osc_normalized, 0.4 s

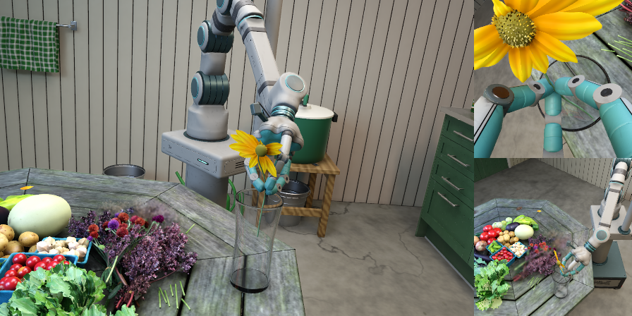R 388 609 1002, 66 42 -62, -21 -68 -70, 3, tips 0 -10 178, 11 6 179, -9 6 178. Camera 1110 1178 1365, -69 -64 -32, -70 71 10

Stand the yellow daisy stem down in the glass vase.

[0.000, 0.000, 0.000, 0.000, 0.000, 0.000, 0.79, 0.000, -0.066, 0.006, 0.053, 0.030, 0.006, -0.050, 0.023, 0.006]
